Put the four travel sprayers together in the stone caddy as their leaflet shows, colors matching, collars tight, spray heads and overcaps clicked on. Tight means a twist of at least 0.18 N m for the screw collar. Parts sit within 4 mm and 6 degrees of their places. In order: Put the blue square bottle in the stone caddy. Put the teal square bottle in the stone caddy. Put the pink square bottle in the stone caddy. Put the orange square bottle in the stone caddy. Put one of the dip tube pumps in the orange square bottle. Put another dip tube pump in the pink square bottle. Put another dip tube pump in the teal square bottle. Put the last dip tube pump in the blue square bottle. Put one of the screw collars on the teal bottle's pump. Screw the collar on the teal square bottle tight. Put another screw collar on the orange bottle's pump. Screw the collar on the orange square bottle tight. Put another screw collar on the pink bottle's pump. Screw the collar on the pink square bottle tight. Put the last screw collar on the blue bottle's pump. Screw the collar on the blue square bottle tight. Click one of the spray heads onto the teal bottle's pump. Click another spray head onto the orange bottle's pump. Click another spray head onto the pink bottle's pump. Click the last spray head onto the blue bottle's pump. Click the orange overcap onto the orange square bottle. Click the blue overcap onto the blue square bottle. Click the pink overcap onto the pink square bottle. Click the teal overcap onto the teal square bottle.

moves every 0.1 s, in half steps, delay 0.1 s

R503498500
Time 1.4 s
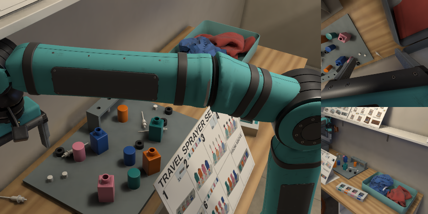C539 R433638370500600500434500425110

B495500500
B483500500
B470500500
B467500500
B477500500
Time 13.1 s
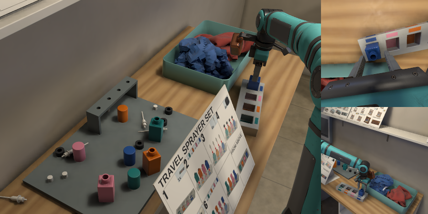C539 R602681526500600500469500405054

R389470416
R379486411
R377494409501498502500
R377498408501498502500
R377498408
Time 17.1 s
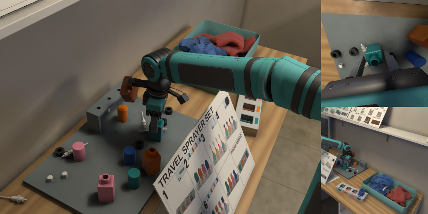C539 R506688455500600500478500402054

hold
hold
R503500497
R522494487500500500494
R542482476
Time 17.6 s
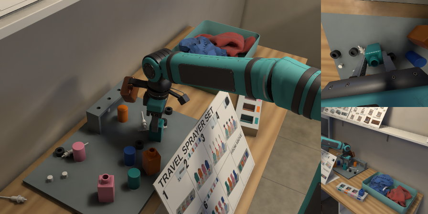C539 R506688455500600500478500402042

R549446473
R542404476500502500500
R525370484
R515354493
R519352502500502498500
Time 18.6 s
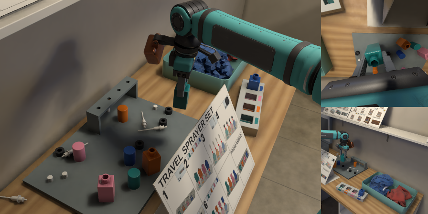C539 R527650455499600500475499403041

R648496552501504498500
R648498551501504498500
R649502552501504498500
R650506551
R646522552501504498500
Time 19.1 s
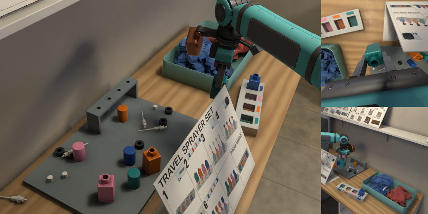C539 R557649466499600500472500404041

R639542549
R621574541499504498500
R598602533
R570616522
R548616514502502499500
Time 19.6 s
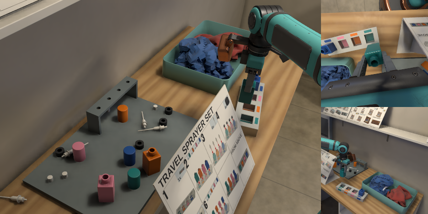C539 R582662475499600499470499405041

R532596507
R520572504
R511542501
hold
hold
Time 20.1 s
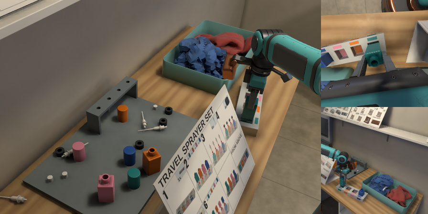C539 R588679477500600500469500405041

R501498497
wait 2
R499506498
R499514498499500498500
R500520500
R500520500
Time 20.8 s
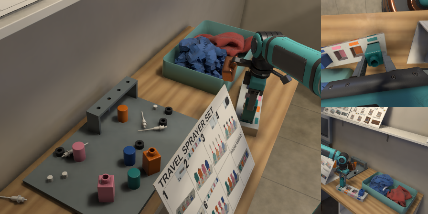C539 R588681477500600500469500405041

R499522498
R499524498
R501526497
R501526497
R501524497
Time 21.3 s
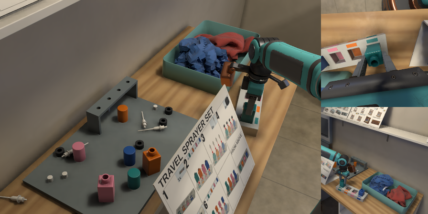C539 R588686478501600500469500405041

R499520498
R499512498
hold
hold
R501500497500500500512
hold
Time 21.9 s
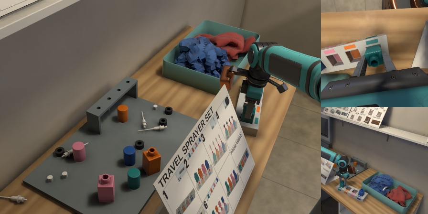C539 R588689478500600500469500405041

hold
hold
R499492498
R499472498
R497444497500502500500
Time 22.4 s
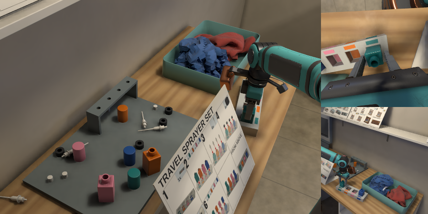C539 R588689477500600500469500405053

R479414494500512500500
R455398489500524500500
R423396486500538500500
R400400480500550500500
R386406476501558502500
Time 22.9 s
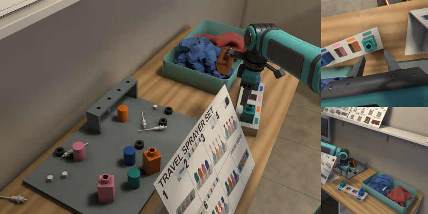C539 R579672476501600500456500410053

R380412472501560502500
R374428458501556502500
R371448442500550500500
R372476420500542500500
R376502405499536501500
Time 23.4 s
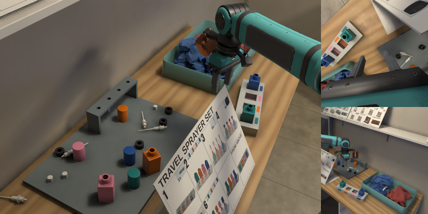C539 R554656469501600500424501435053

R381520396500532503500
R383528392500530503500
R383528391501530503500
R382530390499530502500
R381530391499530502500
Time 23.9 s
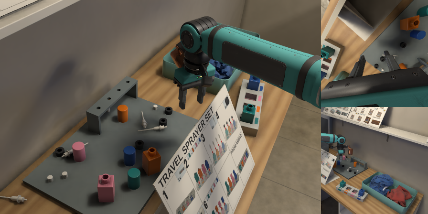C539 R529660447501600501411501455053

R382530390499528502500
R383530391499528502500
R383530392499528502500
R382530391497530501500
R381530391498530501500
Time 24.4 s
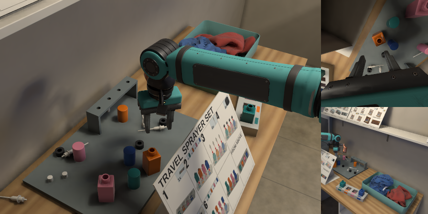C539 R504666425501600501403501474053

R382532390498530501500
R384532392500528502500
R394534399500522502500
R407534410498516502500
R429530427
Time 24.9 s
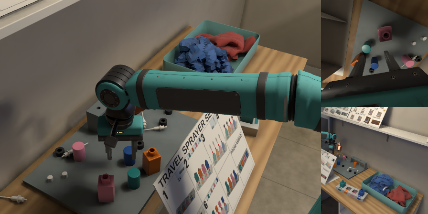C539 R480673403501600501400501494053

R448524446
R471516467
hold
hold
hold
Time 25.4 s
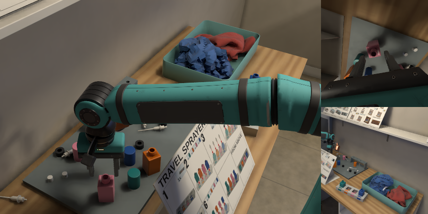C539 R471677394500600500400500497053

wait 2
R504518500
R506538500502502500500
R506550500
R504546500
R502536500500500500500
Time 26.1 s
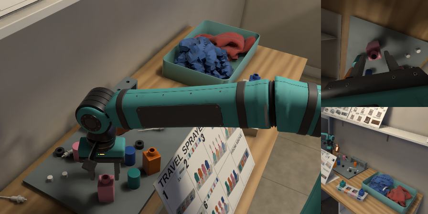C539 R472682395500600500400500497053

R502526500
R502516500
R502510500500500500483
hold
hold
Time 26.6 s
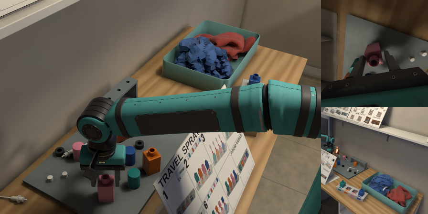C539 R472688395500600500400500497050

hold
R502494500
R502474500500500500494
R504444500
R506406500
R510378506
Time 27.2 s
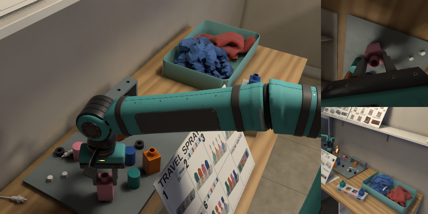C539 R471685395501600500400501497041

R523364521
R545366539
R572390564
R596422585
R611458597500500500500
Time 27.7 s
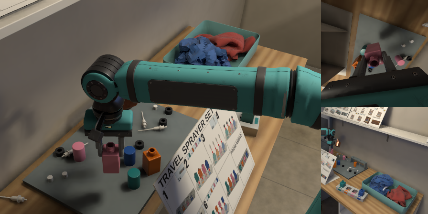C539 R478660400500600500400500497041

R617480604
R621492606
R620498608
R620500608
R620500608
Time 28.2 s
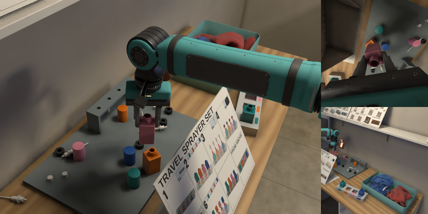C539 R501655421500600499400500497041

R622500608
R622500608
R622500608
R620500608
R620500608502502498500
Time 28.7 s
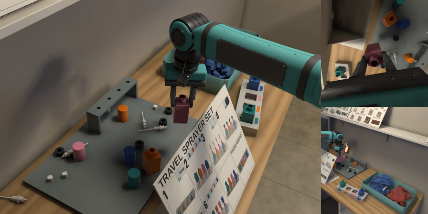C539 R526654444499600499400499497041

R620500608502504498500
R621500608502508498500
R621500609502512498500
R621500607502516498500
R621500609500518498500
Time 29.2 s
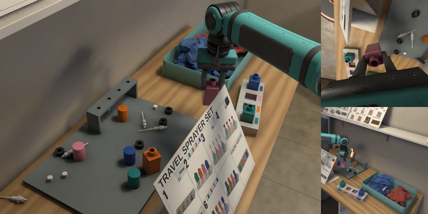C539 R550654466499600500400499501041

R621502608500520498500
R620506609500522498500
R619518606502522498500
R617532603502522498500
R610556597502520498500
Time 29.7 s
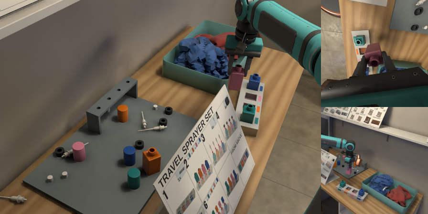C539 R575655489499600499401500515041

R599578588502520500500
R583594572502516500500
R566596558502514500500
R549582543501510498500
R534562530
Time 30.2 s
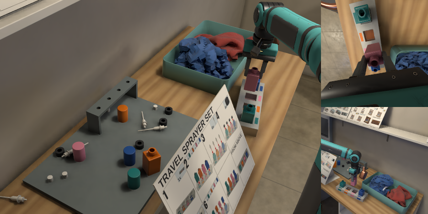C539 R594670506499600500404499528041

R519536515
R508516506
hold
hold
hold
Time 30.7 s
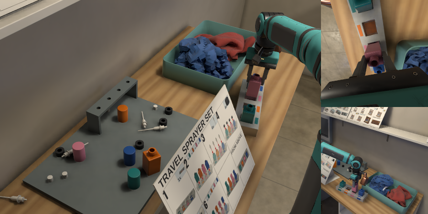C539 R599679511500600500405500531041

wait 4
R499496496
hold
hold
R501506497
R502514499
R502520499
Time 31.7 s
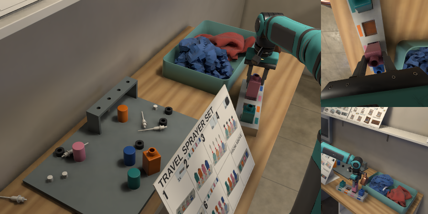C539 R598680511500600500405500530041

R500520500
R499522498
R499524498
R501526497
R501526497
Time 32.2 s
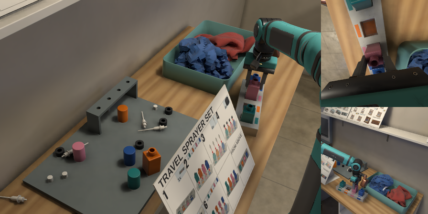C539 R599685511500600500405500530041

R501522497
R499520498
hold
hold
hold
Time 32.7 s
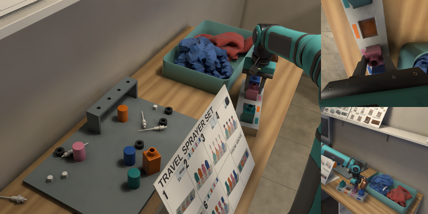C539 R599689511500600500405500530041

hold
R501498497502500499512
hold
hold
hold
R499482498
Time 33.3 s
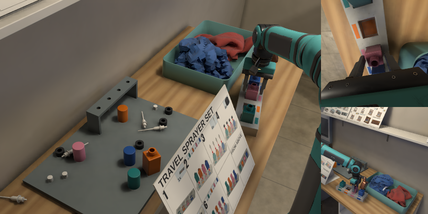C539 R599690511501600501405500530053

R499458498
R499422496500498500500
R496390493500494500500
R484370482500488500500
R466364465500480500500
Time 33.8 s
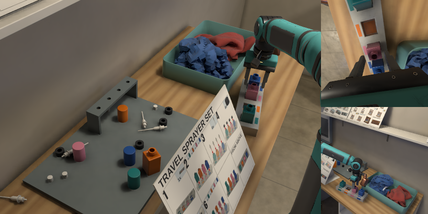C539 R598680511501600501404500529053

R443378442500474500500
R419406422498468501500
R403438405498464500500
R393468397498462500500
R387486390500460502500
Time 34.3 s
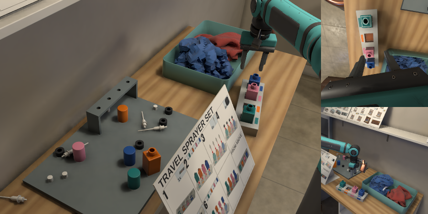C539 R586657499501600501401501511053

R385496388500460502500
R384498388500458502500
R386500389498458502500
R384500390498460502500
R384500389500462502500
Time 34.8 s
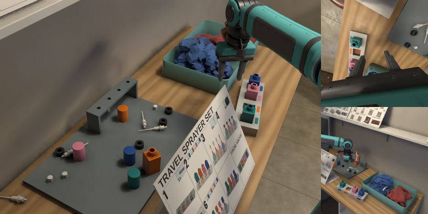C539 R562655477501600501402501482053

R383500389500466502500
R385500390499468502500
R385502388497474501500
R383502389499480502500
R384504389499486502500
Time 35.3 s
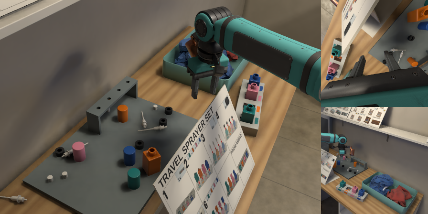C539 R538655454501600501409501458053

R385512389
R389530393
R394552398
R405574410
R424588427
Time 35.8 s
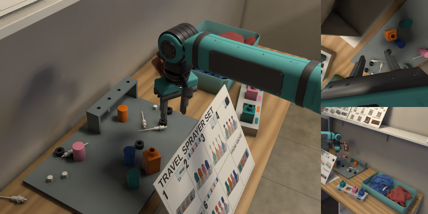C539 R515659432501600501412501452053

R443588446
R461574463
R475550475
R489528487
hold
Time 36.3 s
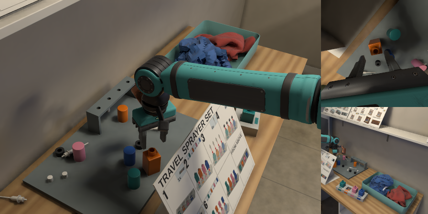C539 R503675421501600501412501452053

hold
hold
R501498498
R501500498
R501516498
R504534497
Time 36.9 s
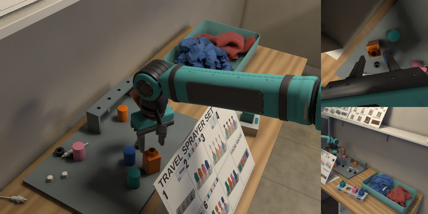C539 R502677420500600500412500452053

R504542497
R504538497
R501528498
R501522498500502500500
R501514498
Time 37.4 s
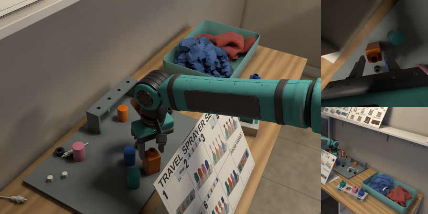C539 R502685420500600500412500453053

R503508499500500500484
R502504501
hold
hold
R501498498
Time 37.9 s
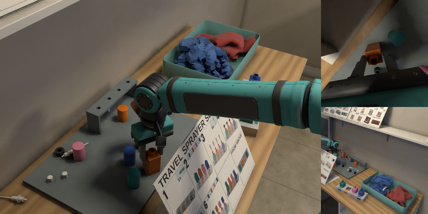C539 R502687420500600500412500453041

hold
R501494498
R503472499500500500494
R503442499
R504402500
R509374505
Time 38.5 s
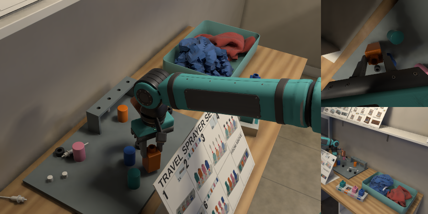C539 R502681420500600500412500453041

R527362521
R550366538
R580394563
R604426581
R620462594
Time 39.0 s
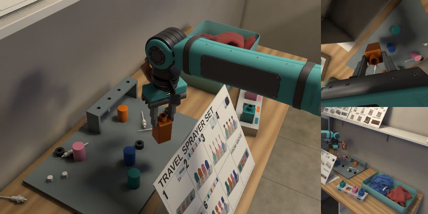C539 R511656427500600500412500453041

R626482600
R629494602
R629498602
R631500603
R630500604501502498500
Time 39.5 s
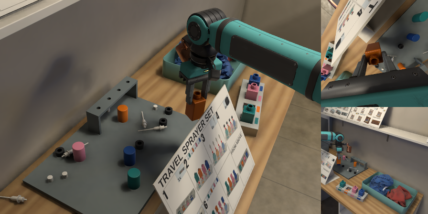C539 R537653448499600499412499453041

R630500604501512498500
R629502603501524498500
R628502600501538498500
R626506599501550498500
R621512596501560498500
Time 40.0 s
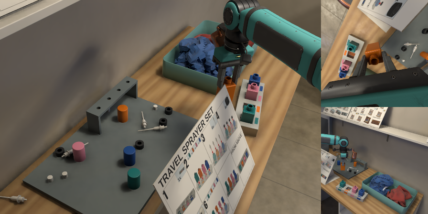C539 R563653469499600499406499466041

R617528592501564498500
R610552586503566497500
R599574577502564496500
R580592563502556498500
R561598546500546498500
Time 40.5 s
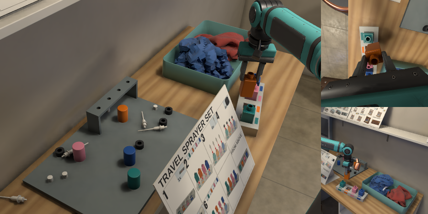C539 R585662488500600500401500511041

R543588530500534498500
R529570521502524498500
R517542510
hold
R502504499
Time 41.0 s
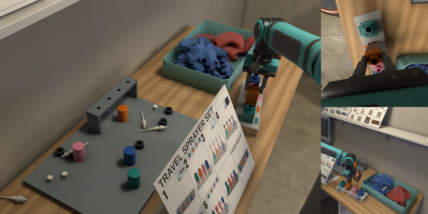C539 R593677494500600500405500531041

hold
hold
R499506498
R500514500501500502500
R500520500
R499520498
